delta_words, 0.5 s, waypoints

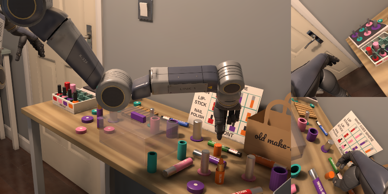R 236 454 981, 1 100 0, 24 0 97, 32, tips 15 23 124, 24 70 125, 6 71 125, -10 41 66, -21 39 59. L -492 346 1491, 0 100 0, -70 0 -72, 96, tips 15 12 123, 21 -106 124, 4 -106 125, -13 -107 122, -28 -104 102. Base. Camera 539, 1 33 94, 100 -2 0

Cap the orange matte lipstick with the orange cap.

R left 2 down 45 close 12t500505500i500490500m500490500r500500499l500500500 L right 0 tipaway 0
